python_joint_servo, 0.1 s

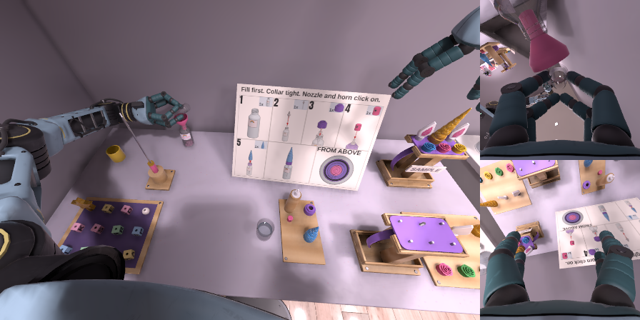R joints 136 31 -124 69 128 -99 -61, 527 -233 363, 0 0 -100, 0 100 0, 112, tips 19 -66 131, 19 66 131, -19 66 131, -19 -66 131. L joints 72 64 -102 50 16 83 -52, 555 366 177, 39 -92 2, 83 36 43, 20, tips 19 16 131, 19 -20 131, -19 -7 127, -19 7 127. Torso joints 626. Base. Head 17 52. Camera 126 23 559, 59 18 -79, 29 -96 0
right.servo_j([2.378, 0.544, -2.160, 1.200, 2.226, -1.726, -1.068])
right.gripper.move(0.112)
right.move_thumb(0.019, -0.066, 0.131)
right.move_index(0.019, 0.066, 0.131)
right.move_middle(-0.019, 0.066, 0.131)
right.move_ring(-0.019, -0.066, 0.131)
left.servo_j([1.260, 1.111, -1.773, 0.881, 0.287, 1.453, -0.909])
left.gripper.move(0.020)
left.move_thumb(0.019, 0.016, 0.131)
left.move_index(0.019, -0.020, 0.131)
left.move_middle(-0.019, -0.007, 0.127)
left.move_ring(-0.019, 0.007, 0.127)
torso.move(0.626)
base.move(0.000, 0.000, 0.000)
head.move(0.295, 0.905)

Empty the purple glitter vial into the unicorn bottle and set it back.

right.servo_j([2.379, 0.546, -2.160, 1.203, 2.226, -1.725, -1.067])
left.servo_j([1.461, 1.238, -1.819, 1.118, -0.020, 1.244, -0.844])
left.gripper.move(0.005)
left.move_thumb(0.019, 0.008, 0.128)
left.move_index(0.019, -0.005, 0.126)
left.move_middle(-0.019, -0.005, 0.126)
left.move_ring(-0.019, 0.005, 0.126)
